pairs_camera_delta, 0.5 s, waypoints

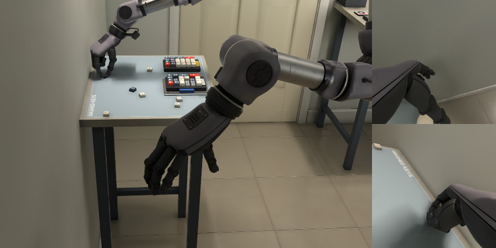R -288 -181 1624, -3 86 51, -87 23 -44, 2, tips 14 34 124, 21 59 125, 5 43 72, -11 40 63, -27 38 56. L -5 85 807, -4 86 51, 94 -15 32, 96, tips 15 12 123, 26 -105 124, 5 -106 125, -16 -106 122, -40 -102 103. Base. Camera 700, 4 -86 -51

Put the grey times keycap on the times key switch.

R: position x=+19 y=-16 z=-13 rotation rx=-0.1 ry=+2.9 rz=+1.7 grip=-2 thumb thumb_x=+3 thumb_y=+11 thumb_z=-3 index index_x=-1 index_y=-11 index_z=-4 middle middle_x=+0 middle_y=+0 middle_z=-6 ring ring_x=+0 ring_y=+1 ring_z=-6 little little_x=+0 little_y=+1 little_z=-3 | L: position x=+0 y=+0 z=+0 | base forward=+0 left=+0 turn_left=+0.0
